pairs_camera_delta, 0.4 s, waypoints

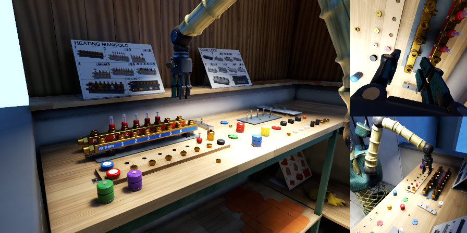R 24 -95 878, 0 97 25, -57 -20 80, 45. Base. Camera 1218, 0 -97 -25

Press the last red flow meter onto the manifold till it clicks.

position x=+70 y=+96 z=-27 rotation rx=-0.3 ry=+0.1 rz=-0.4 | base forward=+0 left=+0 turn_left=+0.0
